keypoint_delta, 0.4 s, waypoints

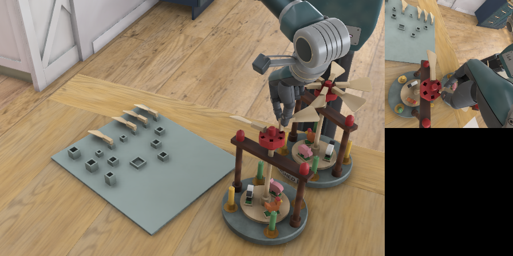R 184 597 796, 7 99 -13, -29 14 95, 0, tips 17 35 124, 17 56 126, 6 46 63, -10 43 56, -22 42 51. Base. Camera 869, 0 62 79, 100 0 0

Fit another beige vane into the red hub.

R505501494493503512495501504t503515495i502485494m500499501r500500500l500500500 B500499500
